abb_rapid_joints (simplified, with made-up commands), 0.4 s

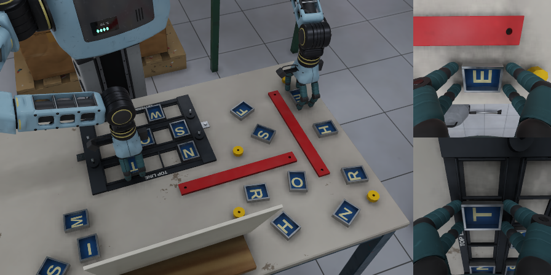R joints 91 41 -110 122 -100 73 94, 364 -113 23, 0 0 -100, -98 20 0, 55, tips 19 -35 131, 19 36 131, -19 36 131, -19 -35 131. L joints 95 88 -114 109 84 -72 9, 384 429 16, -1 0 -100, -98 22 1, 66, tips 19 41 131, 19 -41 131, -19 -41 131, -19 41 131. Torso joints 707. Base. Camera 993 -259 900, -54 32 -78, 51 86 0
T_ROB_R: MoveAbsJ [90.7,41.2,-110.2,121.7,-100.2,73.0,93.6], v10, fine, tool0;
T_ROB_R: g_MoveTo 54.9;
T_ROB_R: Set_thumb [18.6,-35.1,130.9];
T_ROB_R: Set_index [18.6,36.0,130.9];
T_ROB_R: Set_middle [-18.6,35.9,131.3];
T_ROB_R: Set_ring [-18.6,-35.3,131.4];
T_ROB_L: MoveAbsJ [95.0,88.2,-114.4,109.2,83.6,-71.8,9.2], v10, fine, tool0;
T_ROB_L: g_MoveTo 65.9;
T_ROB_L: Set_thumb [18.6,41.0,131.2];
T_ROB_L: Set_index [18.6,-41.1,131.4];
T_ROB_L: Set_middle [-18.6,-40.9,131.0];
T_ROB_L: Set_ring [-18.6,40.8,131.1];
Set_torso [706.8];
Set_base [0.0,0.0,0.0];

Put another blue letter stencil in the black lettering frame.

T_ROB_R: MoveAbsJ [90.3,41.1,-110.4,121.5,-100.7,72.7,93.6], v10, fine, tool0;
T_ROB_R: g_MoveTo 39.8;
T_ROB_R: Set_thumb [18.6,-33.6,131.0];
T_ROB_R: Set_index [18.6,33.8,131.0];
T_ROB_R: Set_middle [-18.6,34.4,131.4];
T_ROB_R: Set_ring [-18.6,-33.8,131.4];
T_ROB_L: MoveAbsJ [94.6,87.9,-114.6,108.9,83.5,-71.2,9.2], v10, fine, tool0;
T_ROB_L: g_MoveTo 55.2;
T_ROB_L: Set_thumb [18.6,35.1,131.2];
T_ROB_L: Set_index [18.6,-35.9,131.4];
T_ROB_L: Set_middle [-18.6,-34.7,131.1];
T_ROB_L: Set_ring [-18.6,34.6,131.1];
Set_base [0.0,0.1,0.0];
